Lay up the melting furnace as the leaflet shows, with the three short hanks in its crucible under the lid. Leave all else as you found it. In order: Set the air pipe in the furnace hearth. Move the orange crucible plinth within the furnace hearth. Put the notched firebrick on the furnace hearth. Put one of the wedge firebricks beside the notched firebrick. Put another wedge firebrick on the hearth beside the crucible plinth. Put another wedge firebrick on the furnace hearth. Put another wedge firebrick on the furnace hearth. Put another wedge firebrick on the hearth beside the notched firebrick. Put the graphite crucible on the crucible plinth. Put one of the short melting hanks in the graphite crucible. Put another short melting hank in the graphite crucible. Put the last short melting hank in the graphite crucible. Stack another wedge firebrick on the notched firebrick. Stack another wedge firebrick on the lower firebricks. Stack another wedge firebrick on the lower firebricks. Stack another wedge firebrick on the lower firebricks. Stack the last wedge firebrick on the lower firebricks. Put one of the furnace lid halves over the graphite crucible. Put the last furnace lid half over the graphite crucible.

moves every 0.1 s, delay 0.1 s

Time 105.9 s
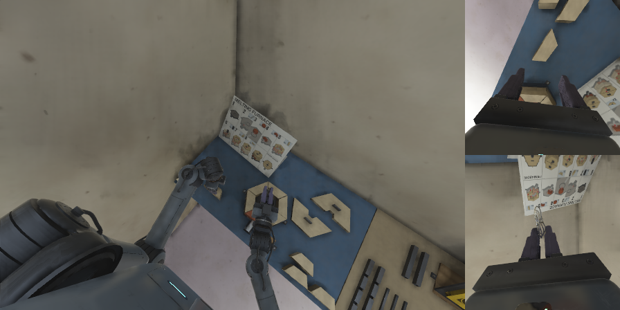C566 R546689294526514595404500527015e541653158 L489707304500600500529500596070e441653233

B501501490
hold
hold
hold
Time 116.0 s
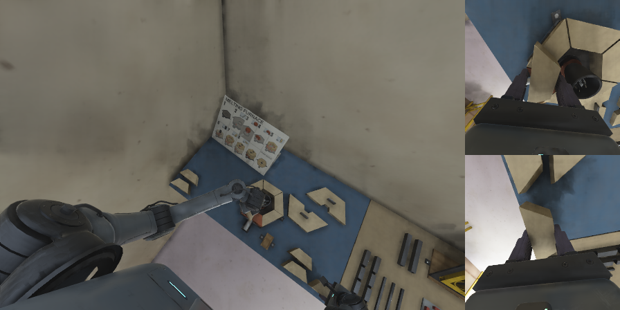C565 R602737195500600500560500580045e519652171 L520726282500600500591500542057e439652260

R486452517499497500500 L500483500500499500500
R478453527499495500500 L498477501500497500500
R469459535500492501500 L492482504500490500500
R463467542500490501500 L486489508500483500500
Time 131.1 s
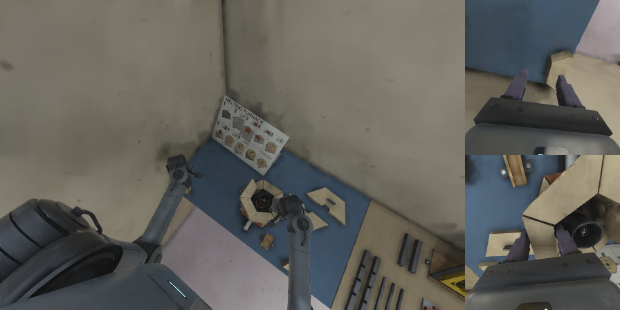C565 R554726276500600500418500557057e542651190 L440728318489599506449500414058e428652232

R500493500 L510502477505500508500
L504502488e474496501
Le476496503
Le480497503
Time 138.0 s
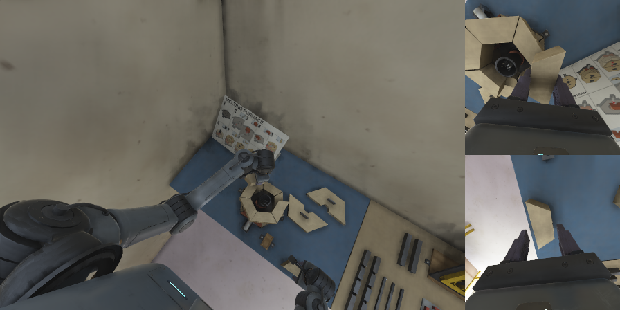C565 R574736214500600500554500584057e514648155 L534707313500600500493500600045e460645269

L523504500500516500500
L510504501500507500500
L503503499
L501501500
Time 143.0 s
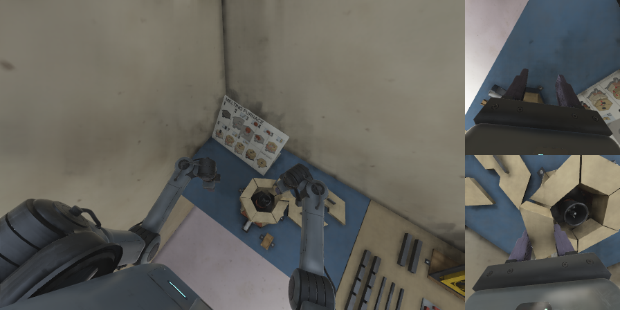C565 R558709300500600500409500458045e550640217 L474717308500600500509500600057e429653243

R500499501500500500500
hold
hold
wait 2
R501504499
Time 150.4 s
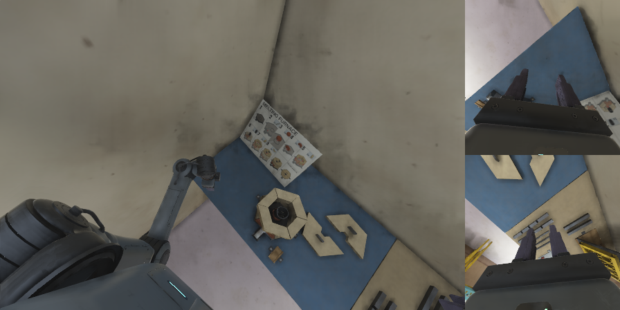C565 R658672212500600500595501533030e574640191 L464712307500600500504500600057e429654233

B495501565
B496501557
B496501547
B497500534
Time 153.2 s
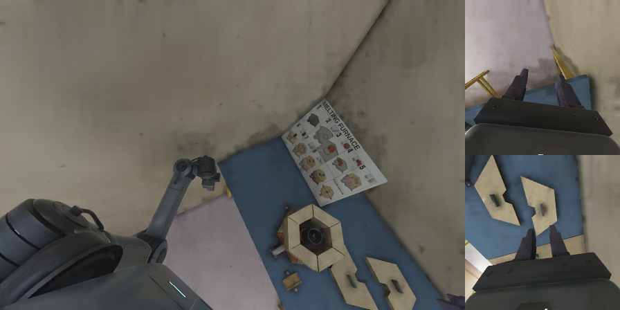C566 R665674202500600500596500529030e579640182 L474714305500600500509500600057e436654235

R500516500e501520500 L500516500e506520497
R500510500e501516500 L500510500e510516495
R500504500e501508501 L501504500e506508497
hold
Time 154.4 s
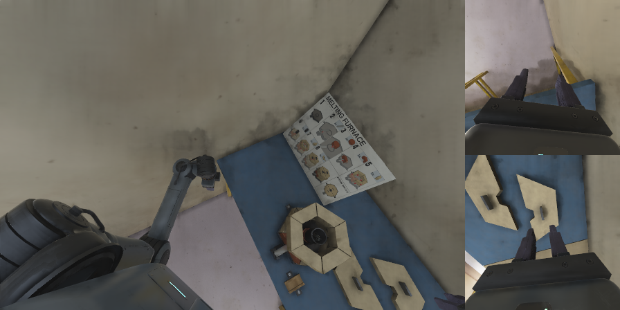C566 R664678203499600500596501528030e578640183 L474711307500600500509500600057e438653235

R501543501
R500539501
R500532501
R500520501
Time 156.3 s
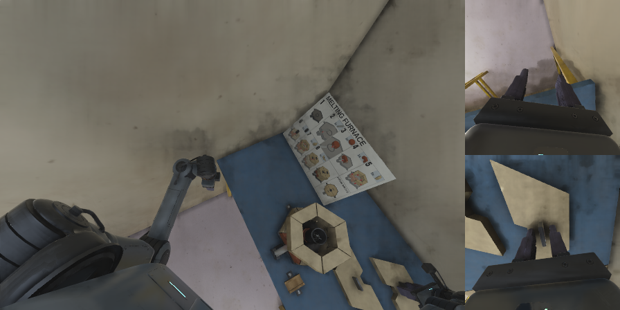C566 R664709203500600500596500530030e577640184 L474711307500600500509500600057e438653235

hold
R500500500500500500470
R500501500
hold
hold
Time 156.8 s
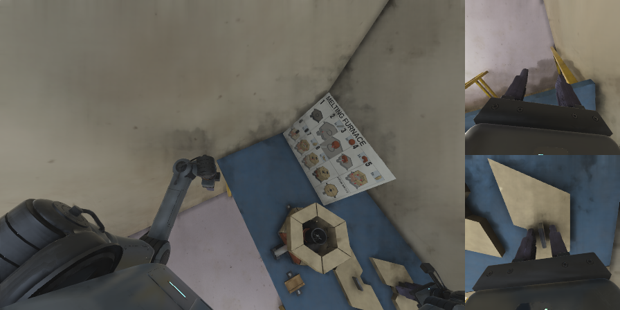C566 R664710203500600500596500530030e577640184 L474711307500600500509500600057e438653235

hold
hold
hold
hold
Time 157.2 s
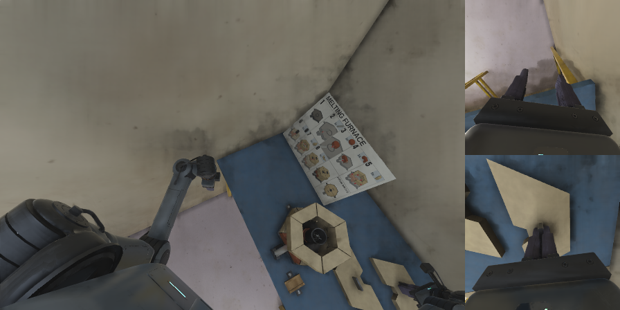C566 R664710203500600500596500530008e577640184 L474711307500600500509500600057e438653235

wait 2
R500499500 L500499500
R500494500e500494499 L500494500e499494500
R500487500e500487499 L500488500e498487501
R502480500e500481500 L501483500e499481501
R502475500e500480500 L501478500e503480499
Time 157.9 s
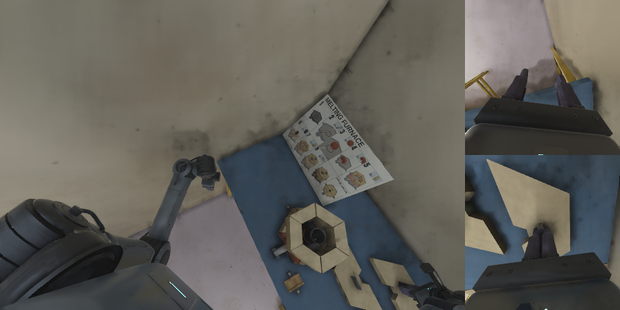C566 R666708205500600500595500530008e579639186 L476709308500600500509500600057e440651237

R501472500e499480500 L500474500e507479496
R501474500e499481499 L500475500e506479497
R500479500e499481500 L501480500e500480500
R500480500e500480500 L500482500e498481502
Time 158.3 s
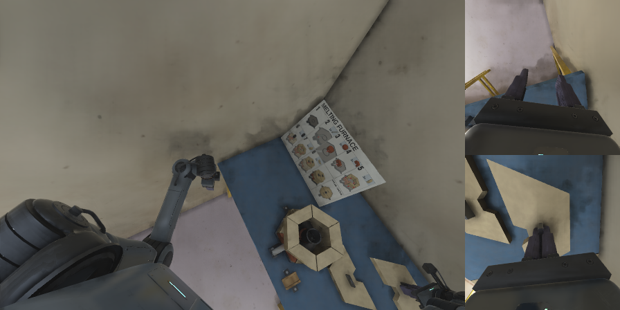C565 R660706204500600500595500530008e573639185 L471707308500600500509500600057e437651235

R500480501e500480500 L500481500e499480501
R501479500e500480500 L501480500e500480500
R501478500e500480500 L501480500e501480500
R501478500e500480500 L500480500e500480500
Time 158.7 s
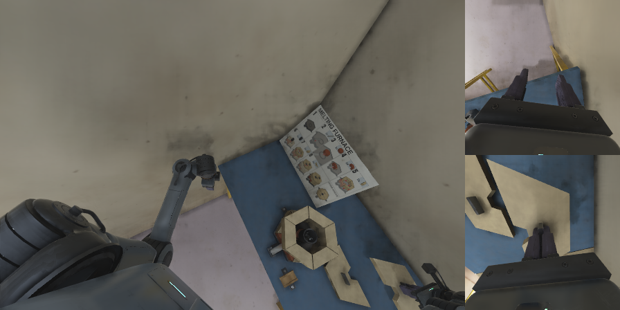C566 R666706204500600500596500529008e578638186 L477707309500600500509500600057e442650237

R501480500e500480500 L500481500e498480501
R501480500e500480500 L500481500e499480501
R500478500e499480500 L501480500e501480500
R500479500e499480500 L501480500e500480500
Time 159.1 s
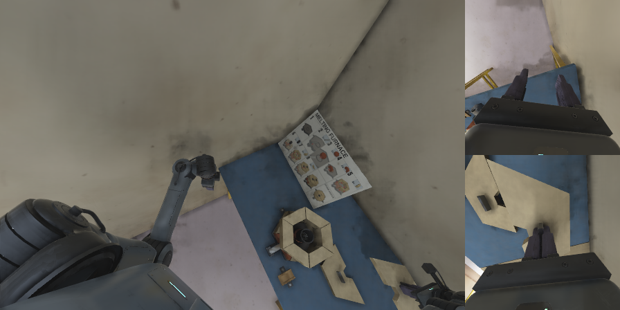C566 R663705203500600500596500529008e576637185 L474706308500600500509500600057e440649235

R500481500e500480500 L500482500e497480501
R500484500e501479500 L500485500e493481503
R501488500e501484500 L501490500e492486504
Le495494502
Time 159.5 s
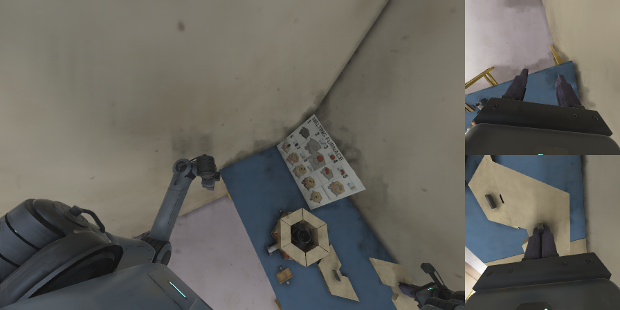C566 R665707204500600500596500529008e577638186 L476708309500600500509500600057e439650238

hold
hold
hold
hold
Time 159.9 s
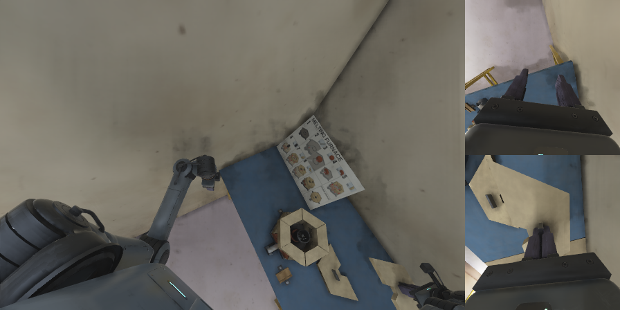C565 R664709209500600500595500531008e577640189 L473710311500600500508500600057e437652239

R498497502
R493496505
R483497513500499500500
R472497520500498500500
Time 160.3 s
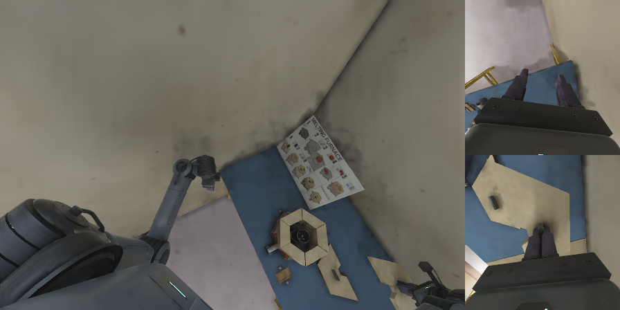C565 R660708212500600500595500531008e573642190 L473710311500600500508500600057e437652239

R460498528500498500500
R454499533500498500500
R451500536500497500500
R451499536500497500500
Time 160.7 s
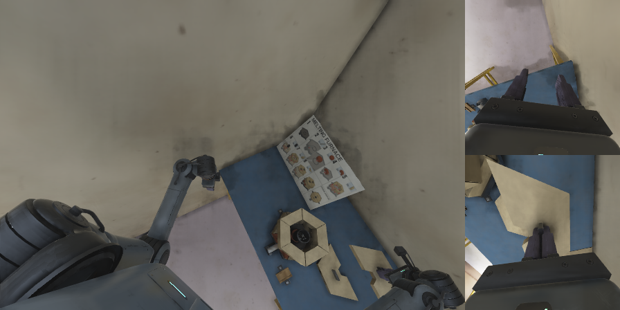C565 R640708226501600500594499535008e557648190 L473710311500600500508500600057e437652239

R451499536500497501500
R451499536500497501500
R451499536500498500500
R450500536500498500500
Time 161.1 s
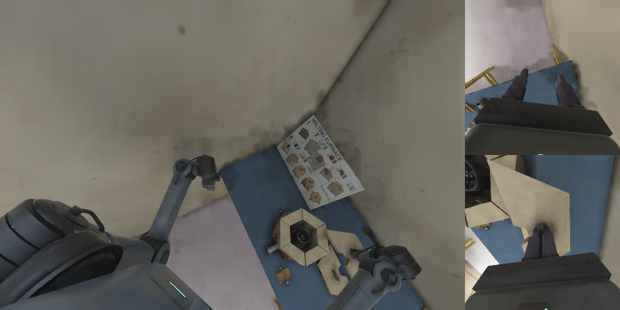C565 R618708241501600500592500538008e545651187 L473710311500600500508500600057e437652239

R451499535500497500500
R453499534501497501500
R459500530501498501500 L500500500
R467501524500498500500
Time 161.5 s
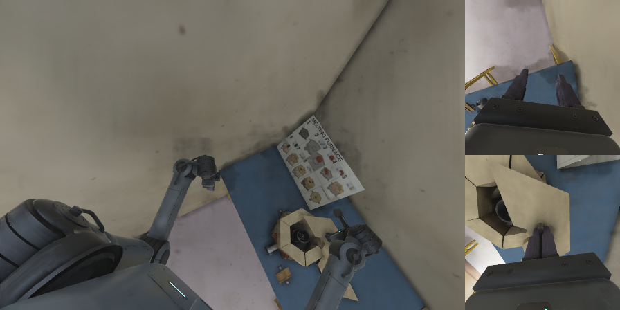C565 R597708256500600500591500542008e540652186 L473710311500600500508500600057e437652239

R480501515
R491500507
R498499503
R500499501
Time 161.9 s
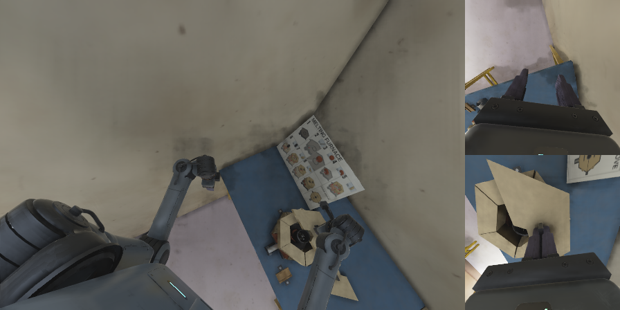C565 R591709260500600500590500543008e539652187 L473710311500600500508500600057e437652239

R500499500
hold
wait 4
R500502499
R499505498
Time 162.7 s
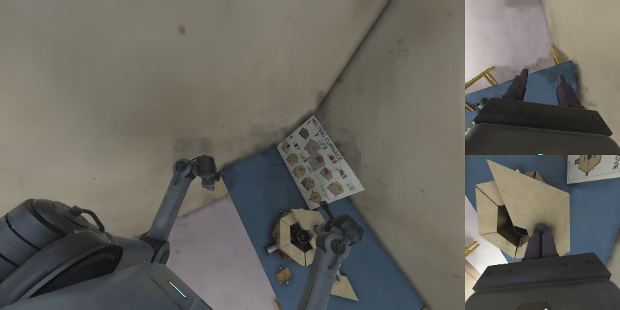C565 R591710260500600500590500543008e539652186 L473710311500600500508500600057e437652239

R499507499
R500507500
R501506500
R501504500
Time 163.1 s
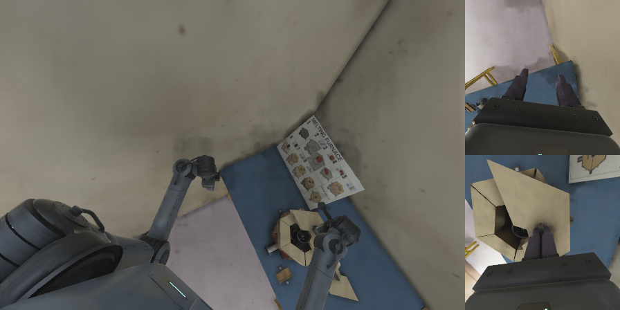C565 R591713260500600500590500543008e538652187 L473710311500600500508500600057e437652239

R500503500
R500502500
R500501500500501500500
hold
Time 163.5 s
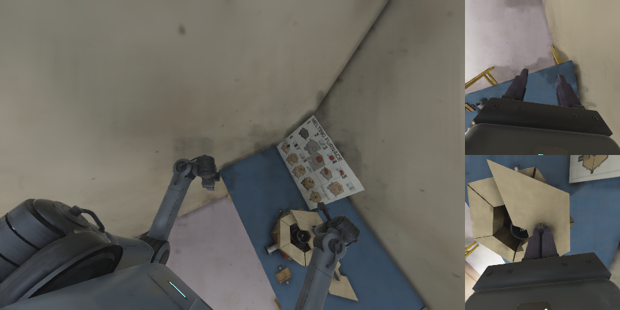C565 R591714260500600500591500542008e538652187 L473710311500600500508500600057e437652239

hold
R500499500
hold
hold
hold
R500500500500500500514
R500501500
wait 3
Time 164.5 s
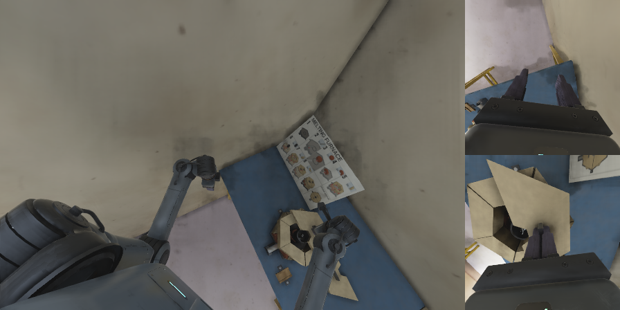C565 R591714260500600500591500542013e538652187 L473710311500600500508500600057e437652239

hold
hold
hold
R500498500
R500496500
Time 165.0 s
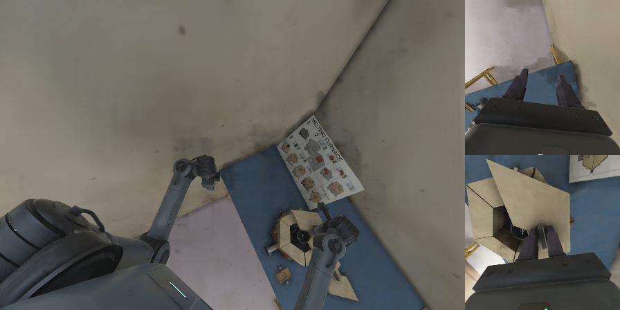C565 R591714260500600500591500542022e538652187 L473710311500600500508500600057e437652239

R500491500500500500508
R500482499
R503478495
R508482487
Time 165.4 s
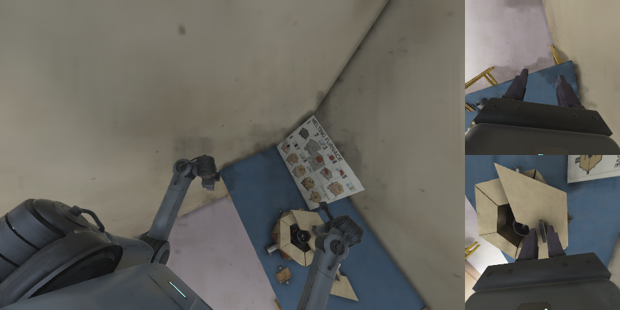C565 R591708259500600500591500542022e539652186 L473710311500600500508500600057e437652239

R513489478500502500500
R520497467500503500500
R525505458500503501500
R528514454500503500500
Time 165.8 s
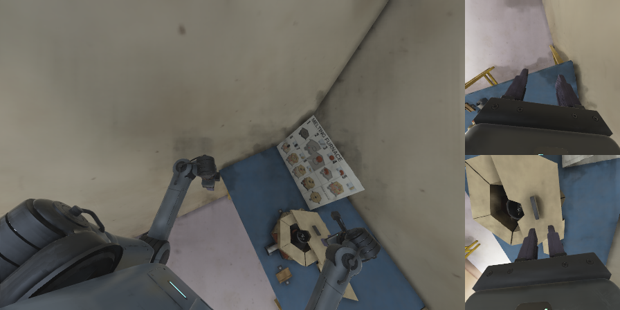C565 R600705245500600501592500539030e537653180 L473710311500600500508500600057e437652239

R528524452500503500500
R529535451499504500500
R528542453499504499500
R525544458500503499500
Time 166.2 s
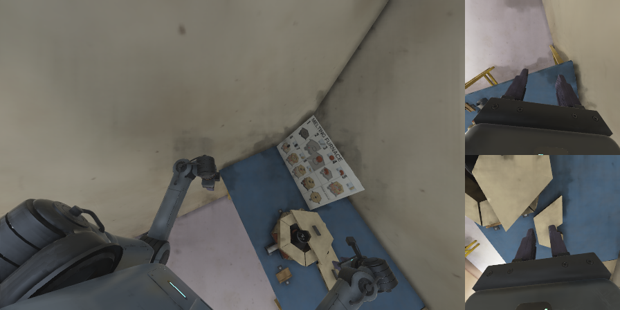C565 R613720224500600500594500534030e534653181 L473710311500600500508500600057e437652239

R520543466500502500500
R514536478
R509525488500501499500
R504514495
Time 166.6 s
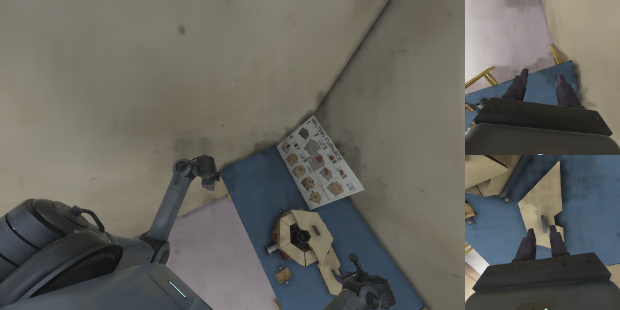C565 R619735213499600500595500531030e538652186 L473710311500600500508500600057e437652239

R501506500
R500502501
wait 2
R500500500
hold
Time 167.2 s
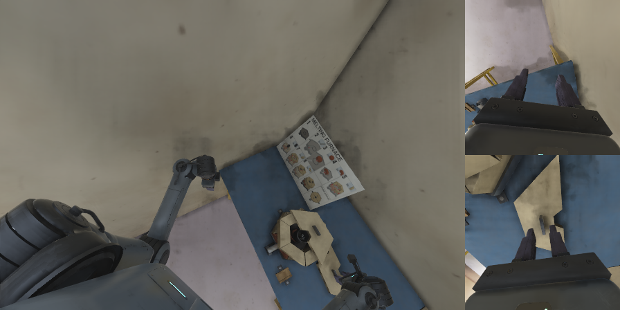C565 R619737213500600500595500531030e538652186 L473710311500600500508500600057e437652239

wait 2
R500509500e504500498
R500518500500501500500
R500522500
R500522501
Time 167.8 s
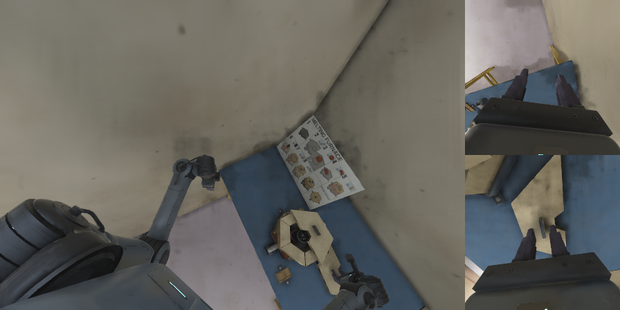C565 R619744213500600500595500530030e541652186 L473710311500600500508500600057e437652239

R500516500
R500510499
R501505500
hold
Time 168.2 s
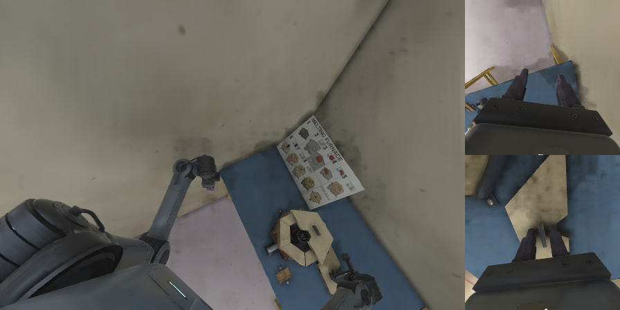C565 R619749213500600500595500530030e544652188 L473710311500600500508500600057e437652239

hold
R499500500500500500470
hold
R500501500
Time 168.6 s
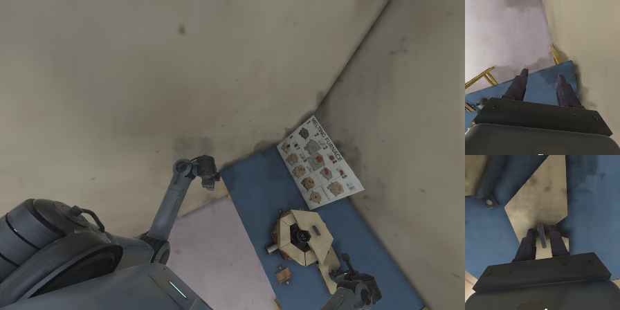C565 R619749213500600500595500530030e543652188 L473710311500600500508500600057e437652239

hold
hold
hold
hold
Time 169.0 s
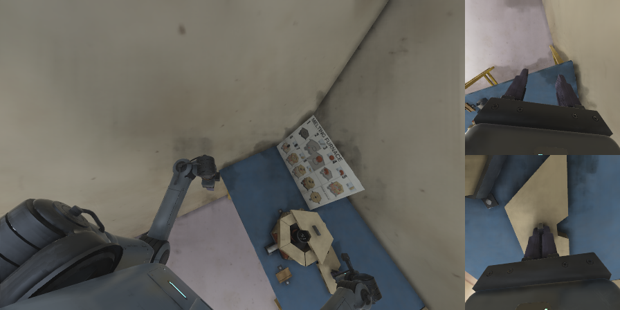C565 R619749213500600500595500530008e544652188 L473710311500600500508500600057e437652239

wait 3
R500497500
R500493500
R501483500
R501472500
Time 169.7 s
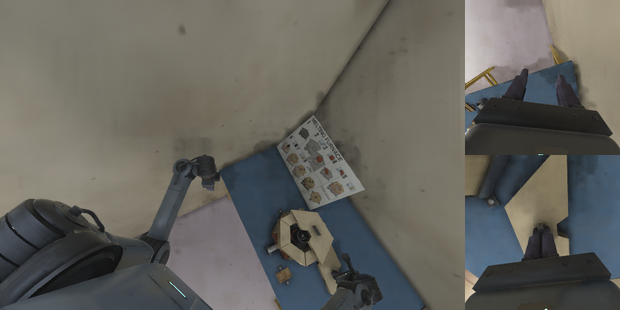C565 R619746213500600500595500530008e542652187 L473710311500600500508500600057e437652239

R501460500
R500453500
R500451501
R500451501
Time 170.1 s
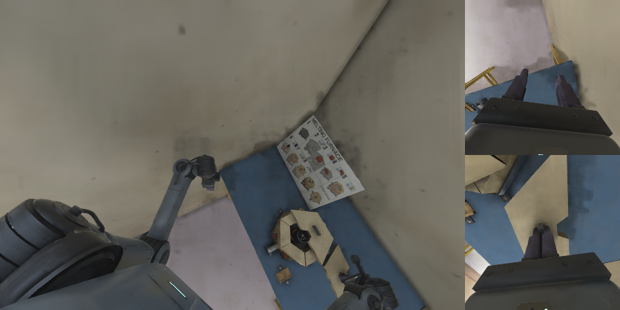C565 R619727213500600500595500530008e536653183 L473710311500600500508500600057e437652239

R495450505
R487451510500499500500
R475456518500498500500
R464463525500497500500
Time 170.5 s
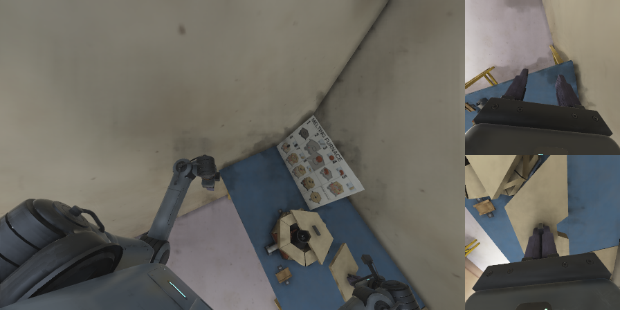C565 R615708216501600501595499531008e534653178 L473710311500600500508500600057e437652239

R456475530500496500500e487499482
R453486532500496501500e488498485
R451494534500496501500e493498486
R451499534500496500500e497498487
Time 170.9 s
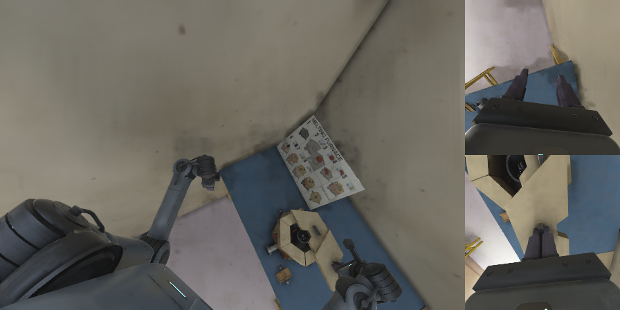C565 R592698231500600500593500537008e528652168 L473710311500600500508500600057e437652239

R452505534500496500500
R453510533500497501500
R460515528500497501500
R469517522500497500500
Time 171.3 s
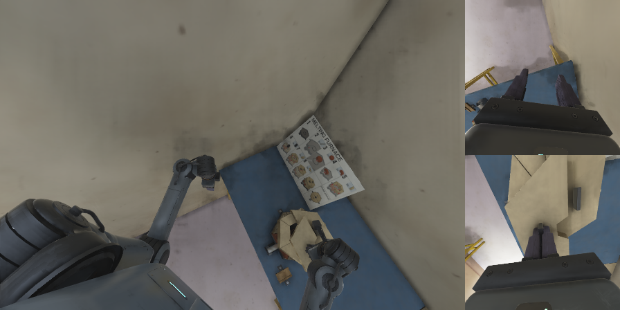C565 R572703244500600500591500542008e529652165 L473710311500600500508500600057e437652239

R481513514
R491507507
R497503503
hold
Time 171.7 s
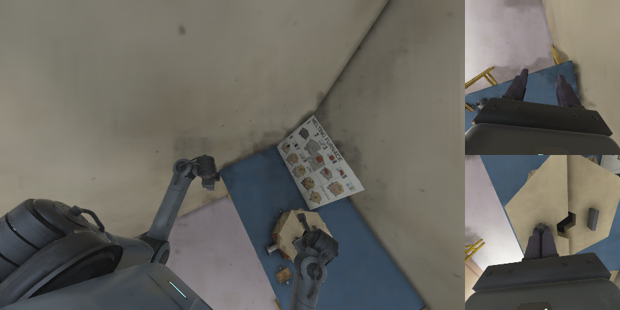C565 R567707248500600500590500543008e530652166 L473710311500600500508500600057e437652239

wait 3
R500499500
hold
hold
R500502500
R499506500
R500508500
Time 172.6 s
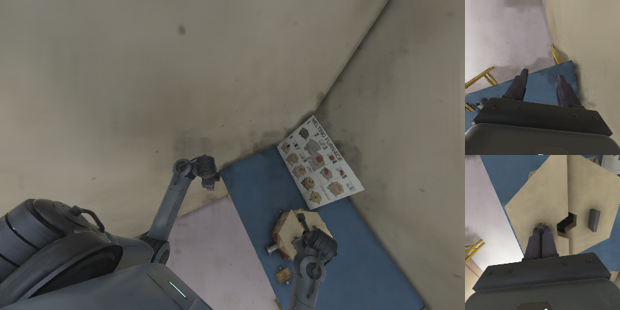C565 R566708248500600500590500543008e529652166 L473710311500600500508500600057e437652239

R501509500
R502509501
R503507502
R503505502
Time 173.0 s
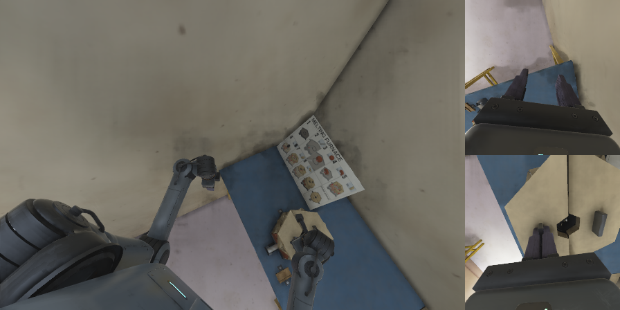C565 R567712248500600500590500543008e528652168 L473710311500600500508500600057e437652239

R502504501
R501503500
R501501500
hold
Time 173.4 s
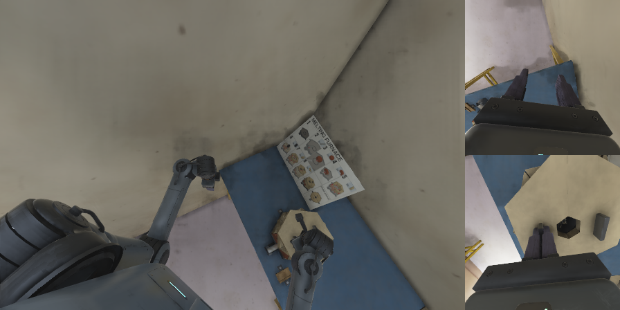C565 R568714249500600500590500543008e528652168 L473710311500600500508500600057e437652239

hold
hold
R500501500500500500514 L500500500500500500537
hold
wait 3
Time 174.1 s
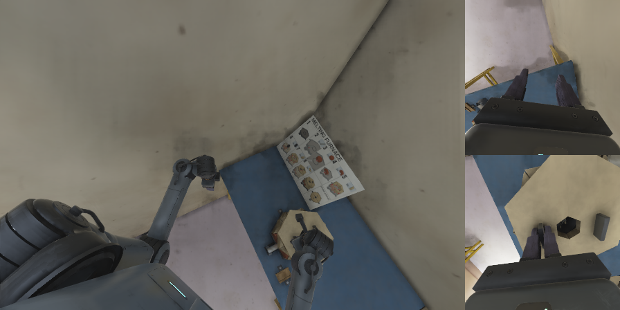C565 R568715249500600500590500543022e528652168 L473710311500600500508500600059e437652239

hold
hold
hold
hold
